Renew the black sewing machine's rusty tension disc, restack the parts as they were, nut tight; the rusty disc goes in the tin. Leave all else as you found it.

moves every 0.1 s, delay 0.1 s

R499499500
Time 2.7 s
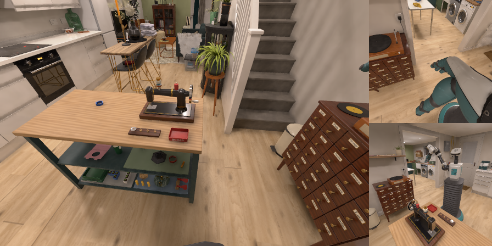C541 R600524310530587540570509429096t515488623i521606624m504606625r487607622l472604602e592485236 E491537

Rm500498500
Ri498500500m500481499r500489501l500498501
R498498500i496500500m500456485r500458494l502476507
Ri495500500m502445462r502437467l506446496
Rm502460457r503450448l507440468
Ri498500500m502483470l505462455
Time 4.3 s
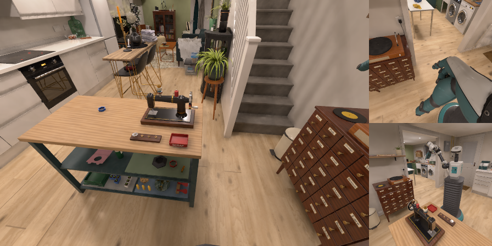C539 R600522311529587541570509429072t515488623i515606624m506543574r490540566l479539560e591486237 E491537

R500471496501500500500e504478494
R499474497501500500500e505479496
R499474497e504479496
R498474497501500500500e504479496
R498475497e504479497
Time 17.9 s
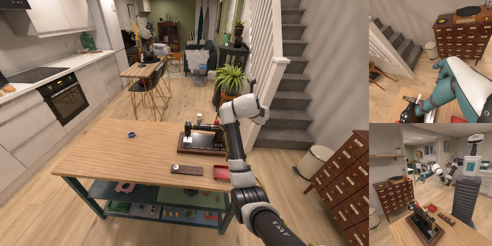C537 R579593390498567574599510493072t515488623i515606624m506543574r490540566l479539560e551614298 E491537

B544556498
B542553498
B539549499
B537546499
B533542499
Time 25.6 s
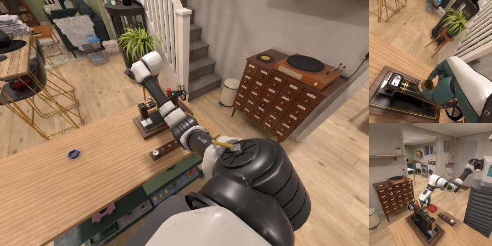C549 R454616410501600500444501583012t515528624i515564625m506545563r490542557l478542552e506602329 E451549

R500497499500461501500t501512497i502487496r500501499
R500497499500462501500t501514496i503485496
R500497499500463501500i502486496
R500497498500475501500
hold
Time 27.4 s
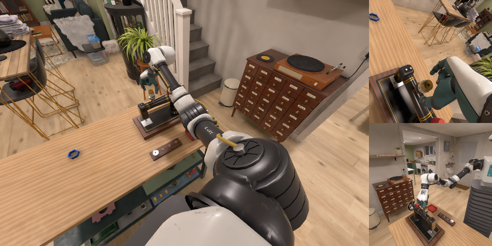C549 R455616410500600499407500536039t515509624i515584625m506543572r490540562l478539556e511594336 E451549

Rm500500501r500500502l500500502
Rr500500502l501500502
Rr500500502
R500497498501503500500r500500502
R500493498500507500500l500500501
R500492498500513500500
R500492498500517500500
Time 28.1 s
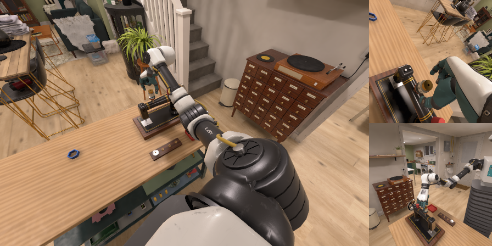C549 R454616410500600500408500540040t515509624i515584625m506543574r490540566l479539559e511595335 E451549

R500495498500520500500
R500495499500521500500
R500496499500521499500
R500496498500521499500
R500496498500521500500
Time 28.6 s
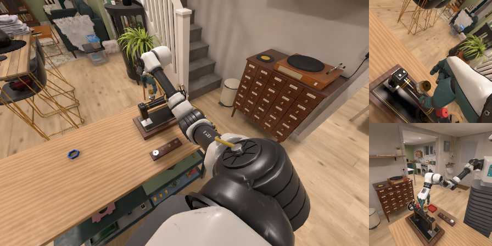C549 R454614410500600499426500567040t515509624i515584625m506543574r490540566l479539560e509599332 E451549

R500497498501521500500
R500496499501521500500
R500496498500521500500
R500496498500521500500
R500497498500521499500
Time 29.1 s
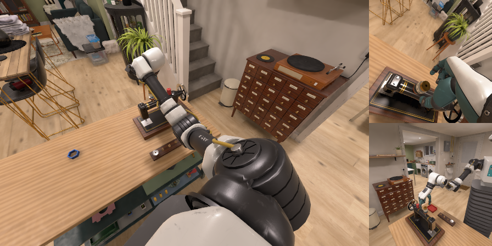C549 R454612410499600500457500590040t515509624i515584625m506543574r490540566l479539560e503602328 E451549

R500497498500521499500
R500496499500520500500
R500496499500520500500
R500496499500521500500
R500496498500521499500
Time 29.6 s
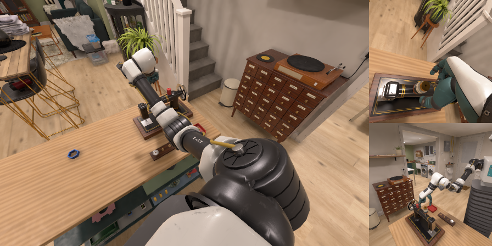C549 R455612410499600500486500599040t515509624i515584625m506543574r490540566l479539560e497601326 E451549

R500496498500521499500
R500496498500521500500
R500496499501521500500
R500496498500520500500
R500496498500521500500
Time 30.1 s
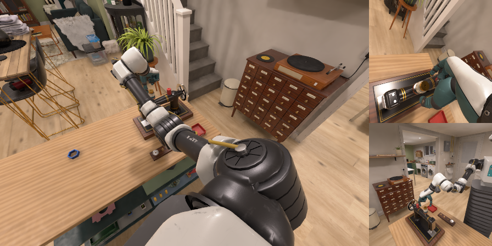C549 R455611410499600500522500598040t515509624i515584625m506543574r490540566l479539560e489597324 E451549

R500496498500521500500
R500496499500521499500
R500495499500520499500
R500495498500520500500
R500496498500517500500
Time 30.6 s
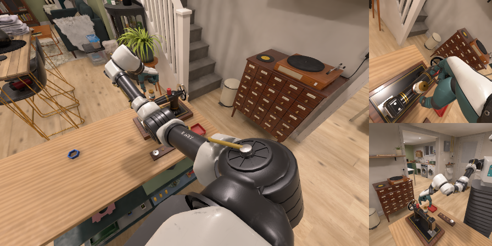C549 R455610410500600500554500584040t515509624i515584625m506544574r490540566l479539560e482589325 E451549

hold
hold
hold
hold
Rt500498501i501503501m500500505
Rt500491501i503510501m499505523
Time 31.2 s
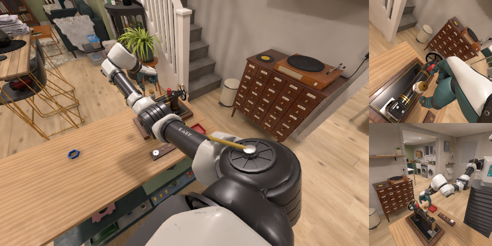C549 R455609410500600500566500575040t515509624i515585625m506543574r490540566l479539560e480584326 E451549

Rt500484500i506515500m498523542
Rt500483498i506516498m498554542
Rt500488498i505511498m499552527
Rm503538507
Rm502517500
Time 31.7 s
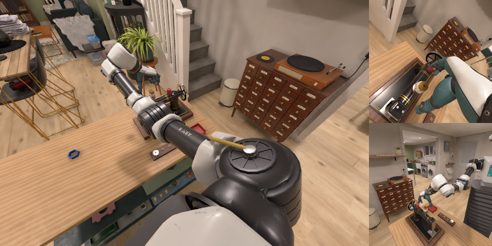C549 R455609410500600500566500575096t515488623i523606624m505599626r490540566l479539560e480584326 E451549

Ri501500500
hold
R500499498t500510501i500495501m500494500
R500505498t500511501i500488501m500488500
R500513498t500514501i500488501m500488500
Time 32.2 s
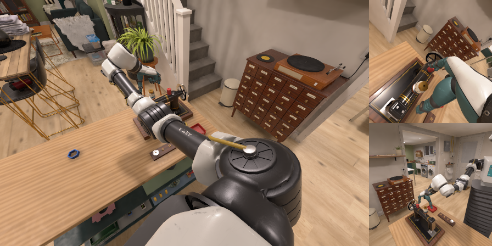C549 R455609410500600500566500575093t515494624i523601626m506603625r490540566l479539560e480584326 E451549

R501517498t500512500m500488500
R500515498t500513500i500492499m500488500
R500508498t500513500i500491499m500488500
R500502498t500512500i500491500m500488500
Rt500503500i500488500m500493500
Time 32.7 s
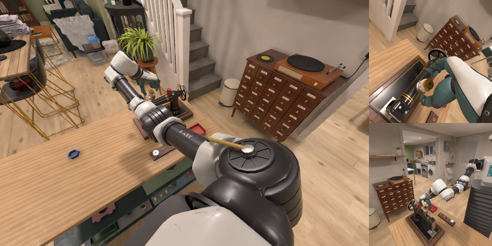C549 R455616410500600500566500575052t515515625i524583625m506581626r490540566l479539560e480587325 E451549

Rt500502500i500495500m500495500
Rt500502500i500495500m500496500
Ri500499500m500498500
Rt500508499i500496500m500496499r500500498l500501498
Rt500510500i500489500m501489500r499500500l501500500
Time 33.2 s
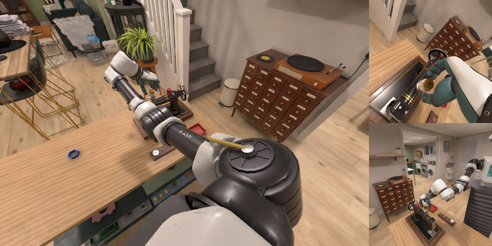C549 R455616410500600500566500575042t515519624i523576626m506575625r490540566l479539560e480587325 E451549

Rt500511500i500488500m501488500r500500501
Rt500510500i500487500m500488500r500500501l500500501
Rt500501499i500499499m500499499
Rt501511496i499496498m499495497r500500498l500500498
Rt502525490i498490495m499489493r500500497
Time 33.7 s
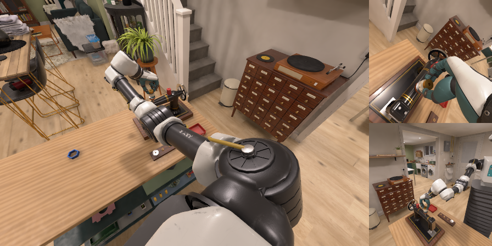C549 R455616410500600500566500575021t516529624i524565625m506566625r490540566l478539559e480587325 E451549

Rt503530488i498486495m499485493r500500497l501500497
Rt503528488r500500497
Rt503529488i498484495m500483493r500500497l501501497
Rr500500497
R500497498501496500500t501522492i498488496m500486495r500500497l500500498
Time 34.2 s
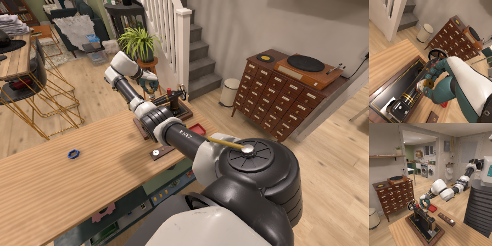C549 R455617410500600500566500575018t516532623i524563625m506565625r490540561l479540555e481587325 E451549

R500497498500488500500t501520493i498490497m499488496r500501497l500500498
R500497498500481500500m499487495l500500498
R501497498500478500500r500501498l500501498
R501498498501478500500
R500498498500478500500
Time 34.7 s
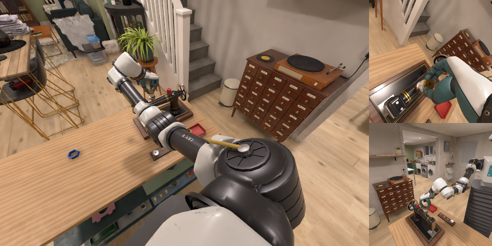C549 R455616410500600500542500591018t516531624i524562625m506565625r490541557l478541552e486595323 E451549

R500497498500478500500m500488495r499501499l500501499
R500497498500478500500
R500497498500478501500
R500497498500478501500t500521493r500501499
R500497498500478500500
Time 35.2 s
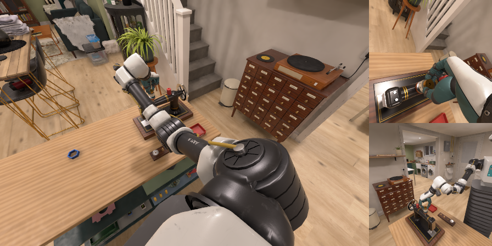C549 R454616410500600500511500599018t516531624i524562625m506565625r490542556l478542551e491600323 E451549

R500498498501478500500
R500497498500478500500
R500497498500478500500
R500497499500478500500
R500498499500479501500
